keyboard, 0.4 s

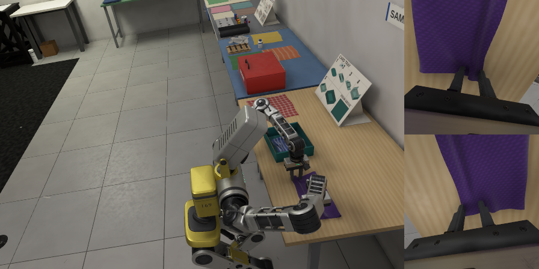R 322 1190 914, 0 100 3, 100 -1 9, 30. L 298 1191 1151, 1 100 -4, -99 0 -10, 30. Base. Camera 2006, -9 59 80, 99 15 0

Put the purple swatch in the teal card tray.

R> d3 r27 w1 L> d4 r27
